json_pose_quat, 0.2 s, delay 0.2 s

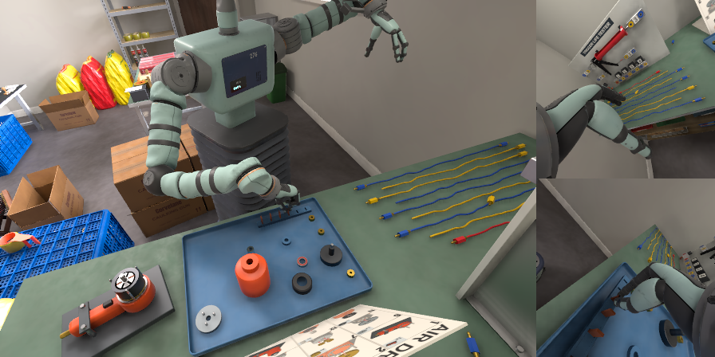R 450 -177 38, 0 1 -100, 36 93 1, 0, tips 13 31 105, 14 44 106, 5 37 62. L 455 234 362, 0 0 -100, -100 0 0, 81, tips 13 10 103, 18 -89 104, 3 -90 105. Base. Camera 846 -544 609, -61 47 -64, 67 73 -10
{"right": {"position": [0.450, -0.177, 0.038], "rotation": [0.001, 0.186, 0.983, 0.003], "gripper": 0.000, "thumb": [0.013, 0.031, 0.105], "index": [0.014, 0.044, 0.106], "middle": [0.005, 0.037, 0.062]}, "left": {"position": [0.455, 0.234, 0.362], "rotation": [0.000, 0.708, -0.707, -0.001], "gripper": 0.081, "thumb": [0.013, 0.010, 0.103], "index": [0.018, -0.089, 0.104], "middle": [0.003, -0.090, 0.105]}, "base": [0.000, 0.000, 0.000]}

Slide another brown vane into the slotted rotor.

{"right": {"thumb": [0.014, 0.043, 0.100], "index": [0.016, 0.033, 0.100], "middle": [0.005, 0.037, 0.058]}, "left": {"rotation": [-0.001, 0.708, -0.707, -0.001]}}
